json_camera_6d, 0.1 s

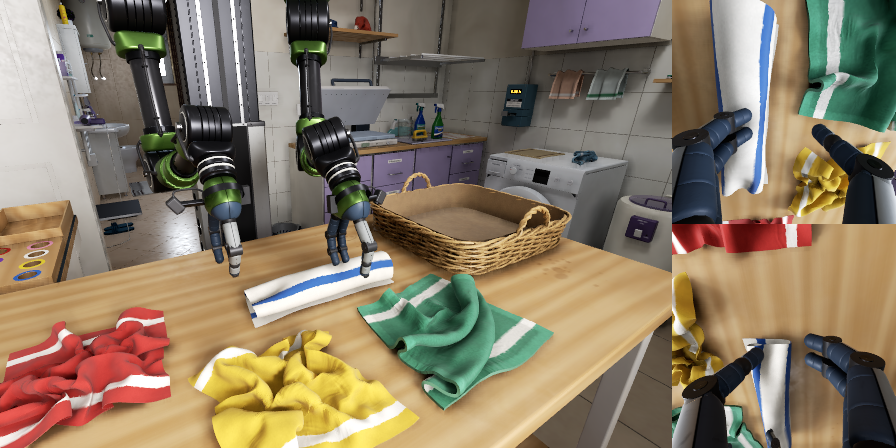R -190 65 620, -1 93 36, -50 -32 81, 44, tips 0 -31 145, 12 30 147, -12 30 146. L 31 72 651, 6 97 25, 50 18 -84, 66, tips 0 40 145, 12 -43 147, -12 -43 148. Base. Camera 1263, 0 -93 -36
{"right": {"position": [-0.190, 0.065, 0.620], "rotation": [-0.868, 0.175, -0.466, -0.497, -0.316, 0.808], "gripper": 0.044, "thumb": [0.000, -0.031, 0.145], "index": [0.012, 0.030, 0.147], "middle": [-0.012, 0.030, 0.146]}, "left": {"position": [0.031, 0.072, 0.651], "rotation": [0.862, -0.178, 0.475, 0.504, 0.184, -0.844], "gripper": 0.066, "thumb": [0.000, 0.040, 0.145], "index": [0.012, -0.043, 0.147], "middle": [-0.012, -0.043, 0.148]}, "base": [0.000, 0.000, 0.000]}

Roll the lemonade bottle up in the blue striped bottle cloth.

{"right": {"position": [-0.190, 0.065, 0.620], "rotation": [-0.868, 0.175, -0.466, -0.497, -0.315, 0.808], "gripper": 0.044, "thumb": [0.000, -0.031, 0.145], "index": [0.012, 0.031, 0.146], "middle": [-0.012, 0.030, 0.146]}, "left": {"position": [0.021, 0.056, 0.662], "rotation": [0.862, -0.178, 0.475, 0.503, 0.179, -0.846], "gripper": 0.064, "thumb": [0.000, 0.040, 0.145], "index": [0.012, -0.041, 0.146], "middle": [-0.012, -0.040, 0.147]}, "base": [0.000, 0.000, 0.000]}
